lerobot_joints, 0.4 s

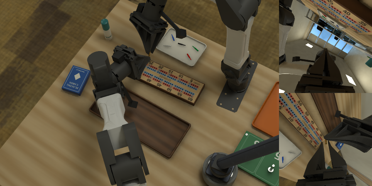R joints -9 4 107 66 52 12, 331 -231 913, 15 59 -79, 30 74 61, 16. L joints 47 37 91 -19 34 3, 330 -204 894, -25 -95 -19, 93 -18 -33, 1. Camera -51 372 2055, 27 -36 -89, -89 -45 -9
{"right_j1.pos": -9.1, "right_j2.pos": 3.6, "right_j3.pos": 107.1, "right_j4.pos": 65.8, "right_j5.pos": 52.5, "right_j6.pos": 12.3, "right_grip.pos": 21, "left_j1.pos": 47.4, "left_j2.pos": 37.3, "left_j3.pos": 90.7, "left_j4.pos": -18.5, "left_j5.pos": 34.4, "left_j6.pos": 3.2, "left_grip.pos": 2}

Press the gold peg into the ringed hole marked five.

{"right_j1.pos": -9.2, "right_j2.pos": 4.0, "right_j3.pos": 106.7, "right_j4.pos": 66.2, "right_j5.pos": 52.1, "right_j6.pos": 12.2, "right_grip.pos": 1, "left_j1.pos": 47.5, "left_j2.pos": 37.4, "left_j3.pos": 90.5, "left_j4.pos": -18.4, "left_j5.pos": 34.3, "left_j6.pos": 2.9, "left_grip.pos": 0}
